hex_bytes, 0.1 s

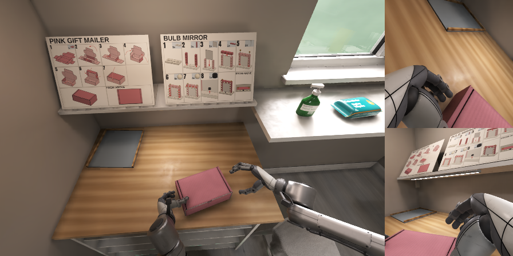R 192 667 348, -76 64 5, -31 -43 84, 72, tips 11 7 134, 25 95 136, 7 94 136, -11 95 131. L -61 747 318, 59 51 62, 80 -46 -38, 63, tips 12 -11 134, 25 -90 135, 7 -91 135, -11 -91 131. Base. Head 2 45. Camera 1573, 0 70 71, 100 0 0

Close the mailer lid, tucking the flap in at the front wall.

8008008008008008004ED80080080080080080080080080080080080080080080080080080066B800800800800800800800800800800800800800800800800800
